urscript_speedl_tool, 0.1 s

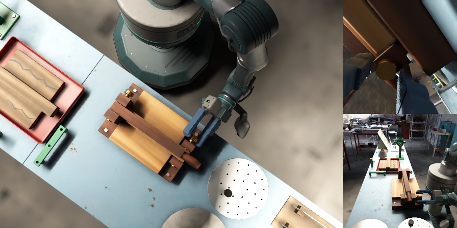R 89 1245 19, -58 -1 -82, 67 56 -48, 44. Base. Camera 1314, 0 100 9, 100 0 0

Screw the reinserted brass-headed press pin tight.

speedl(in_tool([0.050, -0.005, 0.001, 0.00, -0.01, -2.19]), a=5)
rq_move(132)
set_base([0.000, 0.000, 0.00])
